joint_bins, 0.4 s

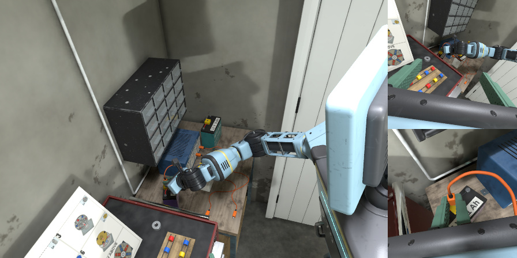R joints 63 42 -58 89 8 -74 -101, 636 -371 151, 68 -42 -60, -53 -85 0, 13. L joints 67 44 -36 114 -78 54 -20, 481 86 414, 23 -93 -28, -96 -27 12, 110. Torso joints 481. Base. Camera 397 331 1077, 10 -75 -66, -99 -5 -9

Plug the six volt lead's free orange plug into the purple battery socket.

126 125 127 119 125 135 130 0 128 127 128 127 128 128 128 255 128 128 128 128
